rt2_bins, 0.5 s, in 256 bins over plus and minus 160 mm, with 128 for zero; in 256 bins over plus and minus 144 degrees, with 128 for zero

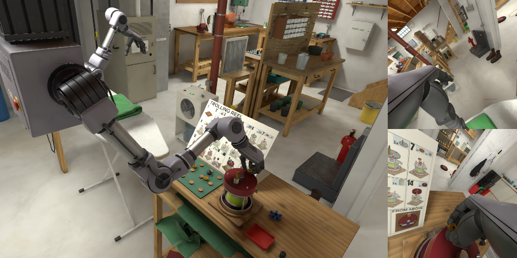R 556 -466 157, 0 1 -100, 67 -75 -1, 13, tips 14 34 123, 22 59 124, 5 65 124, -11 40 61, -27 37 56. L 593 425 416, 0 0 -100, -100 0 0, 96, tips 15 12 123, 26 -105 124, 5 -106 125, -16 -106 122, -40 -102 103. Base. Camera -189 -868 805, 61 61 -51, 73 -68 7

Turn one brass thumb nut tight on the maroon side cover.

0 129 127 128 128 128 95 255 128 125 130 128 130 129 128 128 128 128 129 125 128 129 126 128 128 128 128 128 128 0 128 128 128 128 128 128 128 128 128 128 128 128 128 128 128 128 128 128
